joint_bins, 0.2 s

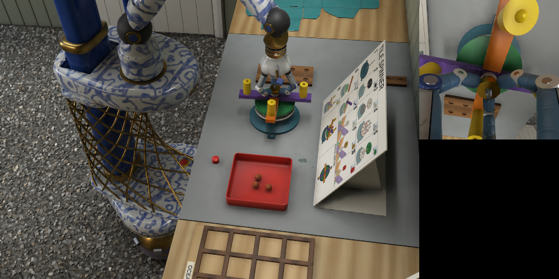R joints -28 30 -33 99 19 57 167, 528 27 111, 0 0 -100, -100 -1 0, 26, tips 0 -22 132, 17 11 132, -18 10 132. Torso joints 495. Base. Camera 983 -1106 1228, -36 58 -73, 89 46 -7

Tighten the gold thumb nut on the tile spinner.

127 128 127 128 129 128 136 19 128 128 128 128 128 128 128 128 128 128 128 128 128
